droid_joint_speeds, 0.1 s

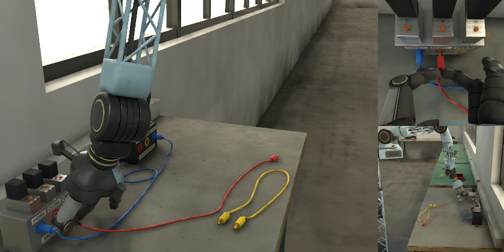R joints 27 74 16 102 35 -30 51, 739 -191 46, 42 -22 -88, -40 -92 4, 1, tips 0 -14 159, 30 102 173, 0 10 161, -30 102 173. Torso joints 853. Camera 499 535 514, 1 -94 -34, -100 -1 0

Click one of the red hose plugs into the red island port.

[-0.03, 0.01, -0.04, -0.10, 0.06, 0.09, -0.04, 1.00, 0.000, 0.000, 0.000, 0.000, 0.000, 0.000, 0.000, 0.000, 0.000, 0.000, 0.000, 0.000, 0.000]
